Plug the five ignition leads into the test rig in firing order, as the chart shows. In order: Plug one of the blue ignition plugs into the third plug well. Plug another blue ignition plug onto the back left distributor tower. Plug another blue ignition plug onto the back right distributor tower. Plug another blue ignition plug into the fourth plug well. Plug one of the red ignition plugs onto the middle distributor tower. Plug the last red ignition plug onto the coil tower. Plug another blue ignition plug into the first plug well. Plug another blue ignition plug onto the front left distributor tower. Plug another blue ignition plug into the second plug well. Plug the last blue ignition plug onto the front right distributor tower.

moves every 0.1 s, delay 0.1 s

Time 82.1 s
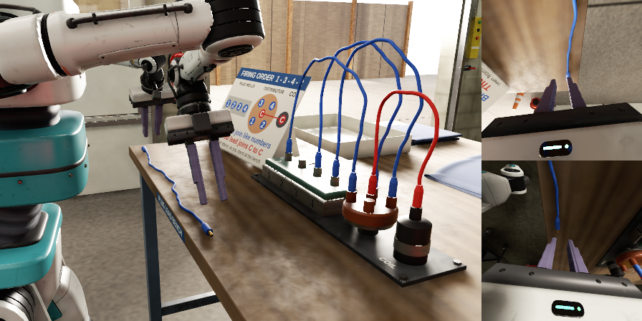C516 R483579441522586454594494534028e491493408 L420579591482587546410505457028e358510577

R492502503493496502500 L484502516505503506500e493500499
R497501501497498501500 L492500508503501504500e499496501
hold
R500500500500500500500
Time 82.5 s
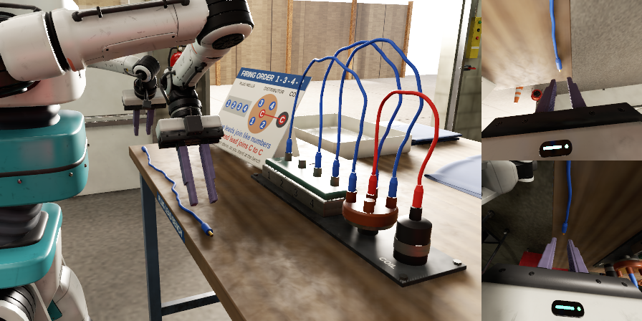C516 R479579442522582447592500539028e489493414 L413579597477582553408500461028e357510577

hold
R500502500 L501502499
R502513499 L502513496
R504525499 L503524494500499500500
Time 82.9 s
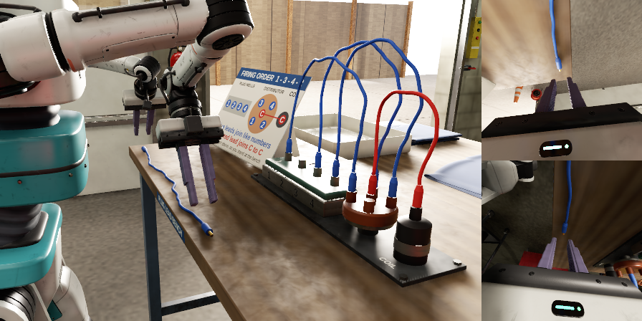C516 R480580442522582447592500539028e489494414 L414580597477582553408500461028e358510577

R503529499 L503528494
R502526499 L502526496
R500518500 L500519498
R500511500 L500511499
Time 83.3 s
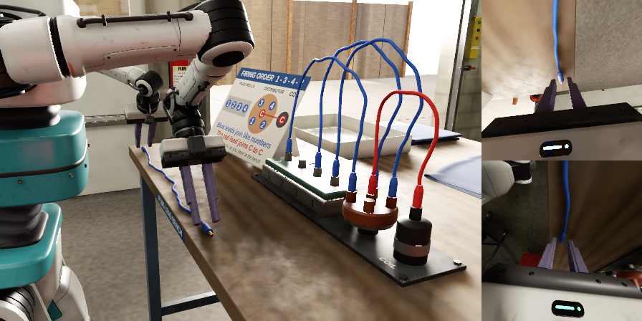C516 R481592441522582447592500539028e490501416 L415592595477582553408500460028e364509579

L500505499
R500502500 L501502500
hold
hold
R500502500500500500472 L501502500499500499472
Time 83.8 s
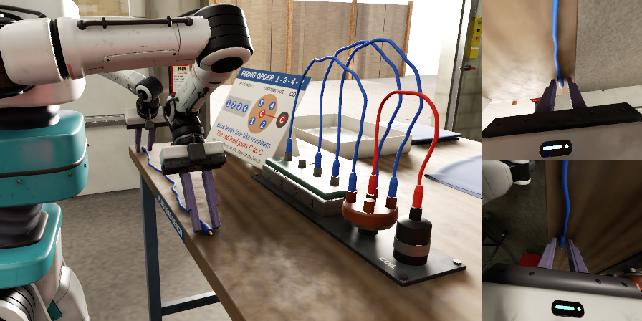C516 R481593441522582447592500539028e490502416 L415593594477581553408500460028e364509579

hold
hold
hold
L501502501500500500500
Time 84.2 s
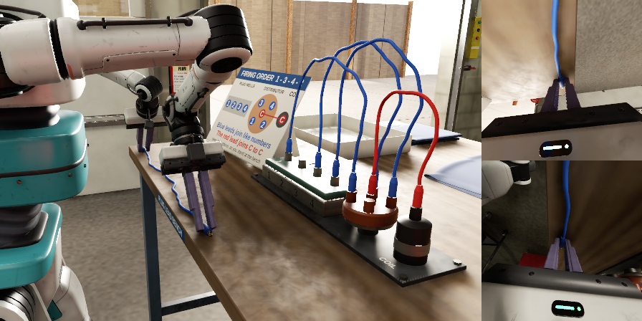C516 R480593441522582447592500539013e490502416 L415593594478582553408501460013e363509579

hold
hold
hold
R503492499503501501500 L503492499497499499500
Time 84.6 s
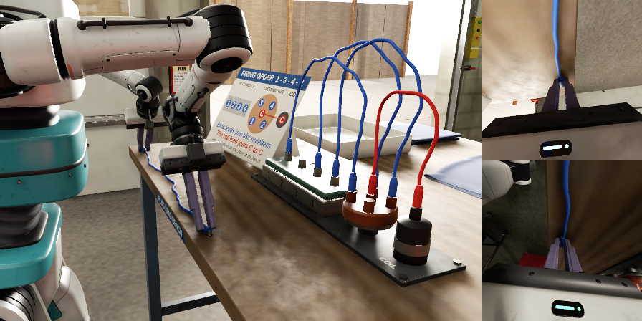C516 R480593441522582447592500539013e490502416 L415593594477582553408500460013e364509579

R505481498506503502500 L506481497495497497500
R507467497509506503500 L509467494492495496500
R508459495511508504500 L512458491490494495500
R511460495513509504500 L518460487488492493500
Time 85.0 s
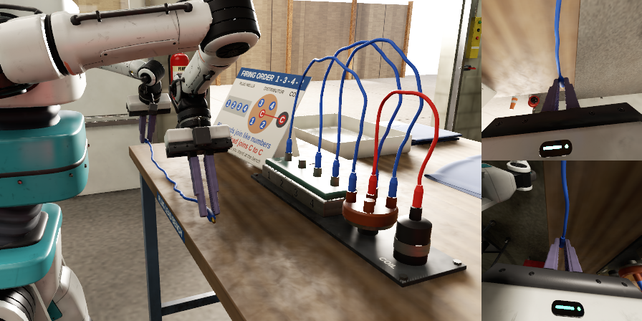C516 R483580440515589457595499531013e492492402 L419580592479589541411501454013e360509578

R513467495514510503500 L522467483487491492500
R515475496515511502500 L526474480487491491500
R516481497515511502500 L529480478488491491500
R517484497515511502500 L530484477488491491500
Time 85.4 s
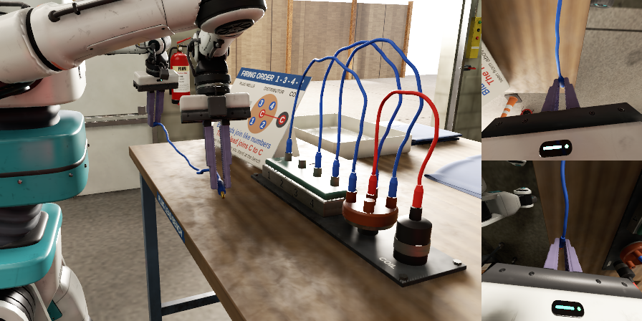C516 R490568438506597477599497515013e492487381 L430568583487597521419502442013e364506579

R517485497515511501500 L531485477488491490500
R518484497515511501500 L532485476489490489500
R519484497515511500500 L533484475489490489500
R520485497514511500500 L535484474489491489500
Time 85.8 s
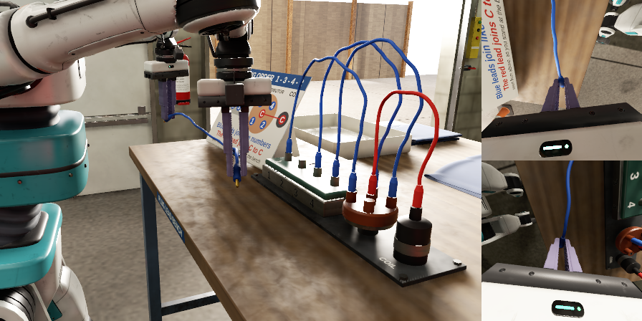C516 R498561437503600499600497498013e489488363 L444561572501600503429503430013e369504580

R522485497514511499500 L537485473489491489500
R524485497515511498500e486503469 L539485472490491488500
R525485496515512497500 L540485471490490488500
R526485496515512497500 L542485469491490488500
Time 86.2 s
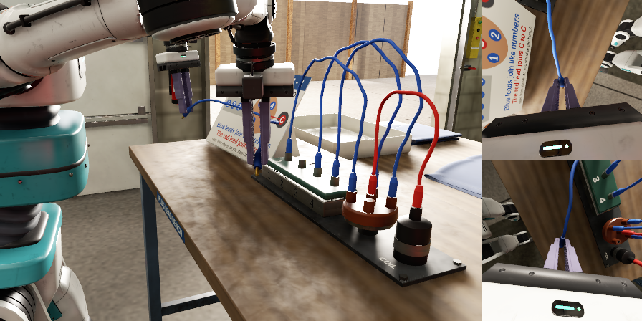C516 R508554435507598521598497479013e483490349 L461554560518598489440502420013e375501580

R527485496514511496500 L543486468492490487500e514492500
R529486496514511496500 L545486468492491487500
R530487496514512495500 L546486468492491487500
R531490496513511495500 L546490467493491487500
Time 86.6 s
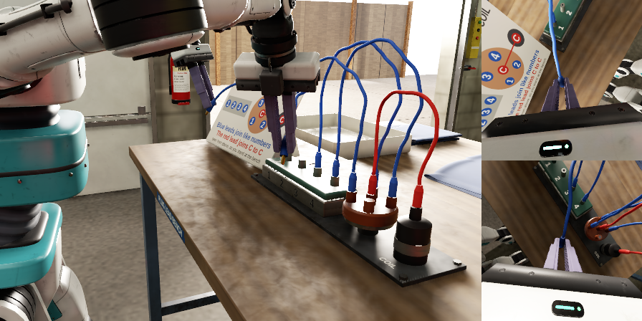C516 R521548433518590539592498462013e477494340 L480548546538591481453502412013e384498580

R531491496512510495500 L547492467494491487500
R531494496511510495500 L547495467494492488500
R532498496510509495500 L547499467495493489500e531493494
R532500496510508494500 L547502468496493489500
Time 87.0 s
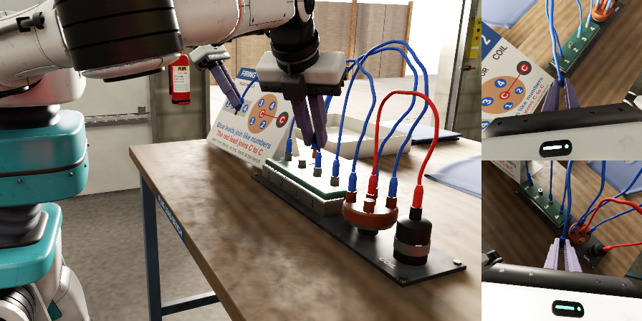C516 R534546432531581550586499449013e474498335 L501546531555581479464500407013e397495578

R532502496509508494500 L546504469497493490500
R532504496508507495500e499505498 L545506469497494490500
R532506496507507495500e500504499 L546507469498494490500
R531508497507507494500e500506499 L545510469498494490500
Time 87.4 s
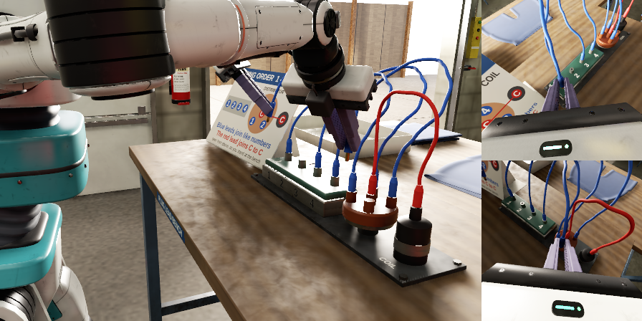C516 R549547430542572555579500439013e473501334 L521548517567572482474500404013e415495572

R528511498508507493500 L542514470498495490500
R519520502508505493500 L531522476498496489500
R509528505508503493500 L519528481498498489500
R502525506507501494500 L509526488498499491500
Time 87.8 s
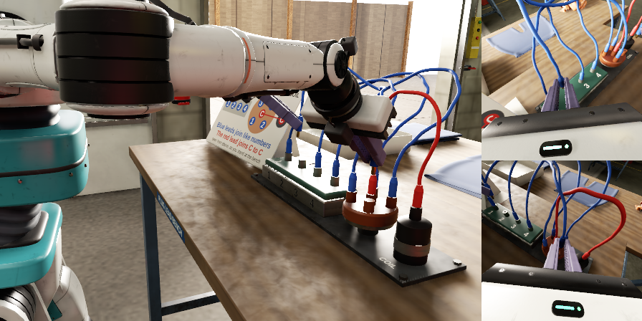C516 R558556430553560559574499433013e473506334 L535557505578560483479500402013e427504566

R499518505505500496500 L503519494499500494500
R498509502 L500510497500500497500
R499503501
R500500500
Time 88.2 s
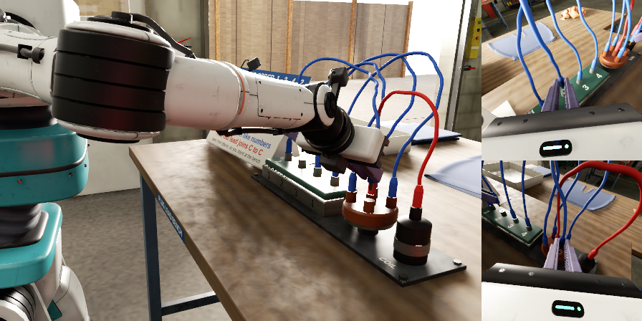C516 R557561432556556562574500433013e473509333 L536562503581556483480500402013e427510565

hold
hold
hold
hold
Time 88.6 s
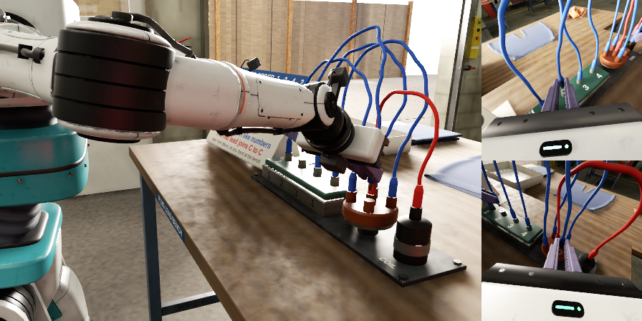C516 R557561432555556562574500433013e473509333 L536562503581556483480500402013e427510565

hold
hold
hold
hold
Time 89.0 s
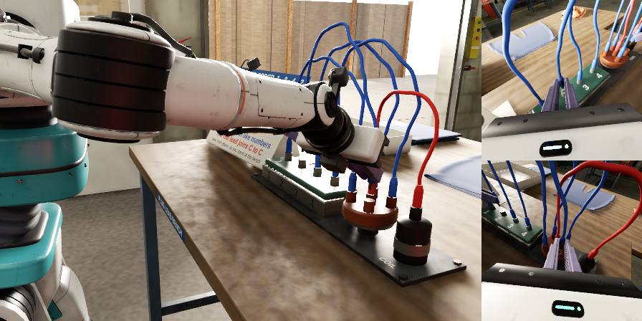C516 R557561432556556562574500433013e473509333 L536562503581556483480500402013e427510565

hold
hold
hold
hold
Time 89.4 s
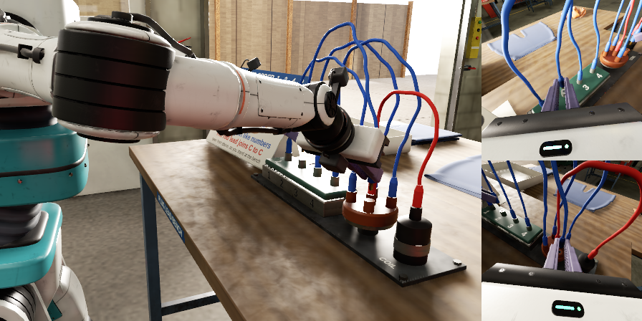C516 R557561432556556562574500433013e473509333 L536562503581556483480500402013e427510565

hold
hold
hold
hold
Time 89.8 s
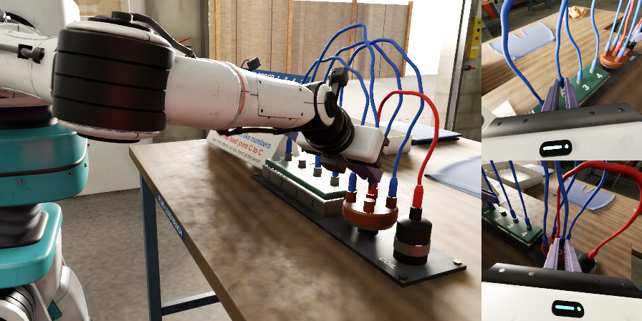C516 R557561432556556562574500433013e473509333 L536562503581556483480500402013e427510565

hold
hold
hold
hold
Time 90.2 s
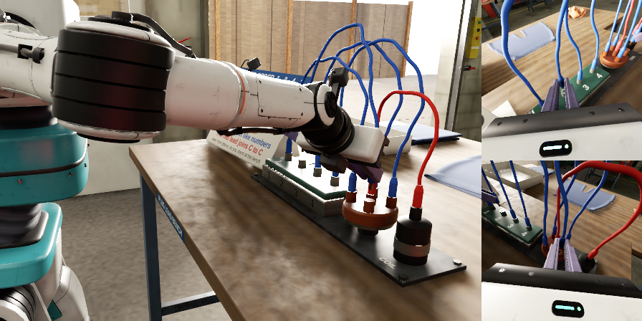C516 R557561432556556562574500433013e473509333 L536562503581556483480500402013e427510565

hold
hold
hold
R500503500 L500504500
R500506500499500501500 L500507500
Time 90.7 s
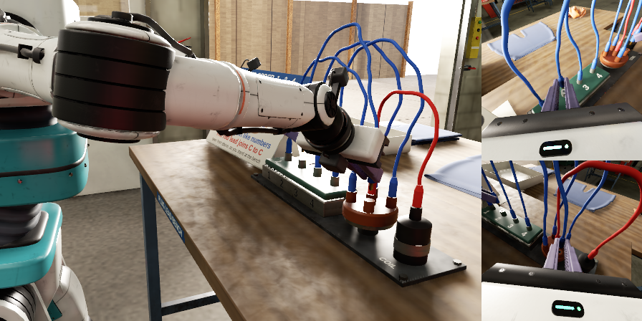C516 R557561432556556562574500433013e473509333 L536562503581556483480500402013e427511565

R500508500 L500508500
R500508499 L500508500
R499508500 L500508500
R499507500 L500507500e501501499
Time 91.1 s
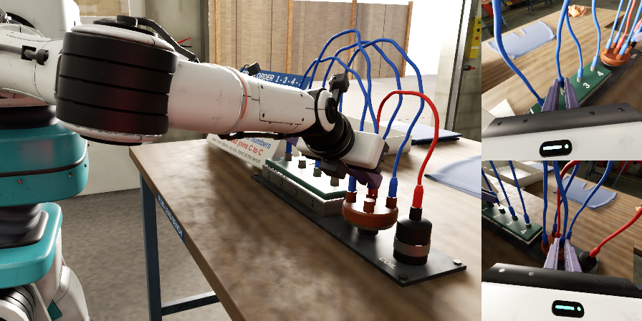C516 R557564431555557561574500433013e473510334 L536566503581556483480500402013e428513565

R500508500 L500508500
R500508500 L500508500
R500509500 L499510501500500501500
R500510500 L500510501
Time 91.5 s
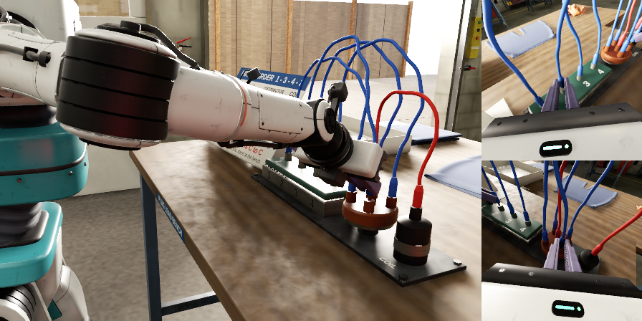C516 R557567432555556562574500433013e473511334 L536568503582555483480500402013e428514565

R500509500 L500510501
hold
hold
R500510499500500500500 L499511501500500500500
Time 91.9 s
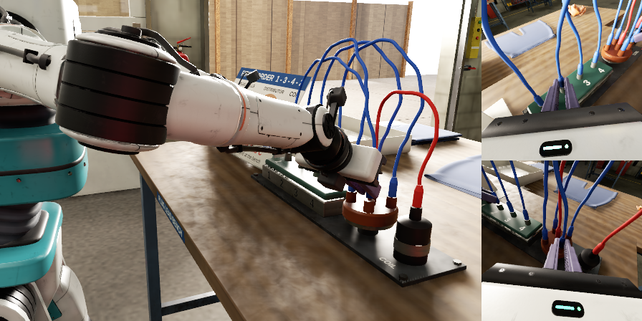C516 R557568432556556562574500433013e473511334 L536569503582555483479500402013e428515565

R500514499501500500500 L499515501500500499500
R500516499 L499516501
R500516500 L500517501
R500516500496500504500 L500516501501499506500
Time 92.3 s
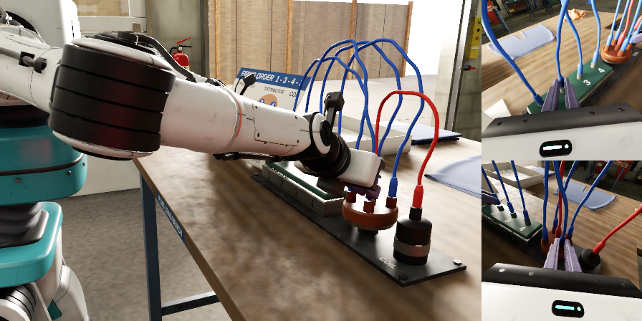C516 R557569432557552563575500433013e473513334 L536571503584552483479501402013e427518565

R500514500495500505500 L500513501501499507500
R500512500495500505500 L500513501501500507500
R500511500496500504500 L501512501501500506500
R500507500498500503500 L500508501500500503500
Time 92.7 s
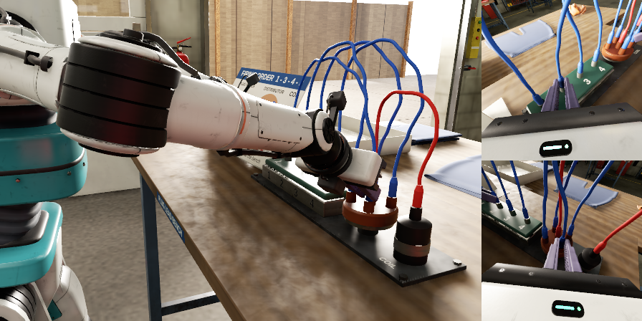C516 R557570432555557561575499433013e474512335 L536571503581556483479500402013e428515564

R500503499500500501500 L500504501500500501500
R500500499e499496499 L500501501e500497501
R500498499 L500499501500499500500e501496500
R500497499500500500500 L500498501
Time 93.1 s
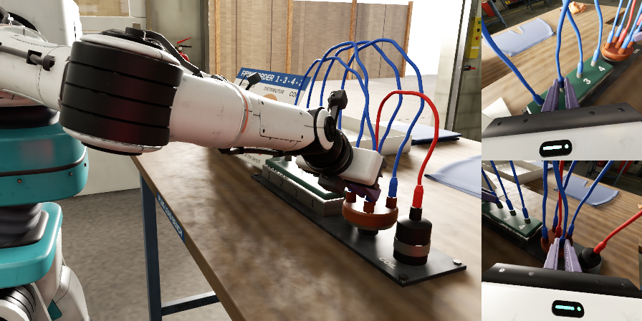C516 R557570432555557561575500433013e474511335 L536571503581557483479500402013e428515565

hold
hold
R500497500500500499515 L500498501500500500515
hold
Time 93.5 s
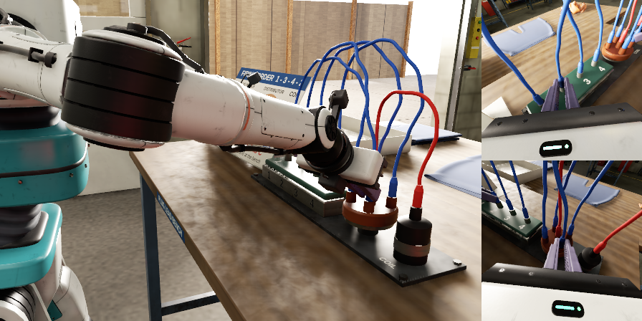C516 R557570432554557561575500433013e474511335 L536571503581557483480500402013e428514565

hold
hold
R499501499
hold
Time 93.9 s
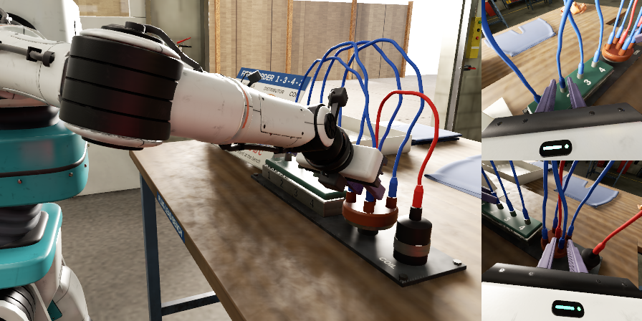C516 R557569432555557561575500433028e474511335 L536570504581556483480500402028e428514565

R499501499 L499501500
R495499495 L493500501
R491497490 L487498503
R486494485 L479495503
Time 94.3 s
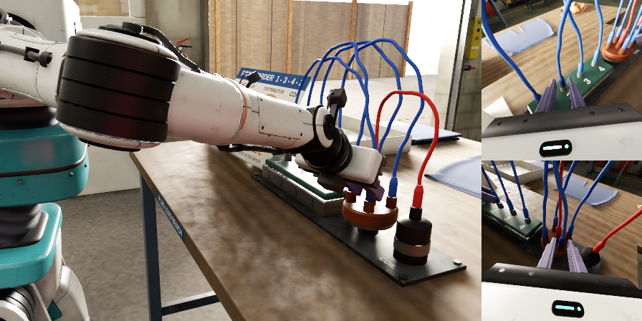C516 R556569430555557561575500433028e471510332 L534570504581557483480500402028e426514566

R482491481500500501500 L473492503
R480483481499500501500 L471487501500500501500
R480476484499500501500 L472481499501500502500e485484510
R481470486499500502500 L473476496501500502500
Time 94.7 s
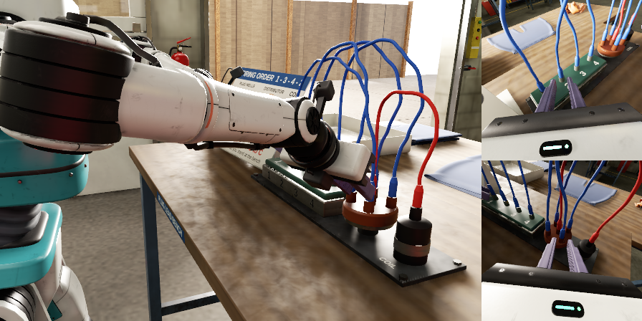C516 R548562422555557561574500433028e462508324 L522565505580557483480500402028e418511571

R482468487498500502500 L473473494501500503500
R483466489498499502500 L473472494
R484467489 L474473495500500503500
R487475491499500501500 L480480496
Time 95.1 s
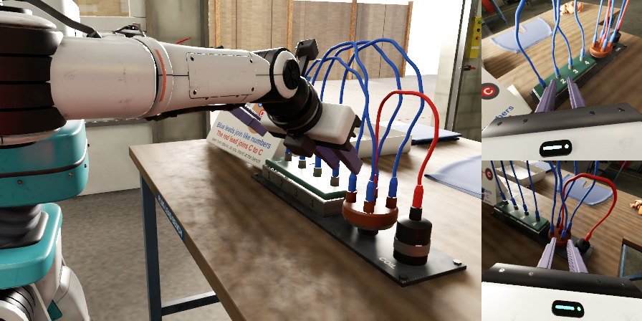C516 R540548416553560560575500433028e454506319 L510554503579560484480500402028e412504574

R492484495499500501500 L487487496500500502500
R497492498 L495494498e499491500
hold
hold
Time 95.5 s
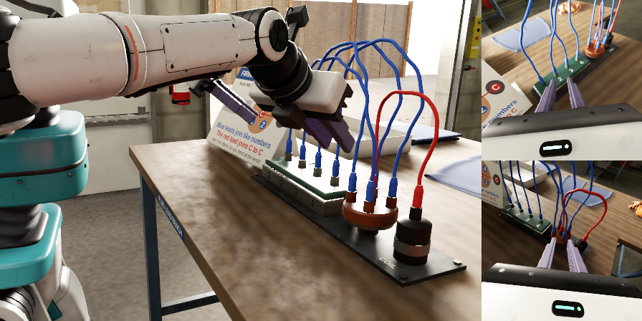C516 R537542414553561559575500433028e452506318 L505549502577561484480500402028e411501574

L500500500
hold
hold
hold
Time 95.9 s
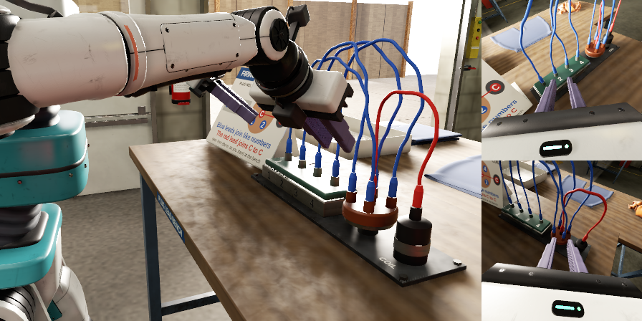C516 R537542414553561559575500433028e452506318 L505549502577562484480500402028e411501574

hold
hold
hold
hold
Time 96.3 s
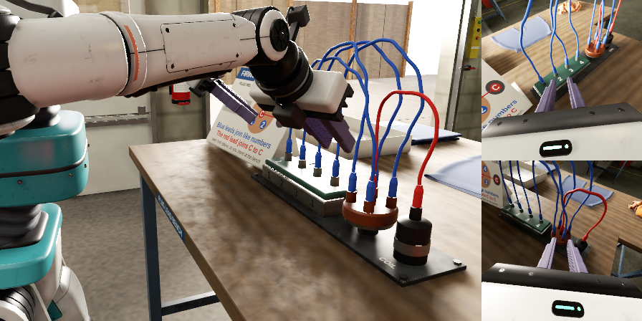C516 R537542414553561559575500433028e452506318 L505549502577562484480500402028e411501574

done
